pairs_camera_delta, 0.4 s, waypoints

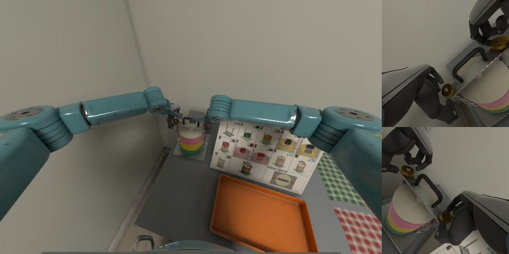R 76 4 603, 0 69 72, 2 -72 69, 13, tips 17 27 106, 18 65 108, 6 45 64. L -79 -24 632, 0 69 72, -24 70 -67, 30, tips 16 -16 107, 16 -79 107, 6 -44 74. Base. Head 0 46. Camera 630, 0 -69 -72

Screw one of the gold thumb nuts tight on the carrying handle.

R: position x=+0 y=+0 z=+0 rotation rx=+0.0 ry=+0.1 rz=+0.0 grip=-4 thumb thumb_x=+1 thumb_y=+2 thumb_z=-1 index index_x=+1 index_y=-4 index_z=-1 middle middle_x=+0 middle_y=+0 middle_z=+0 | L: position x=+0 y=+0 z=+0 rotation rx=+0.0 ry=+0.1 rz=+0.1 grip=-9 thumb thumb_x=+1 thumb_y=-6 thumb_z=+0 index index_x=+1 index_y=+8 index_z=+1 middle middle_x=+0 middle_y=+0 middle_z=-1 | base forward=+0 left=+0 turn_left=+0.0 | head pan=+0.1 tilt=+0.0
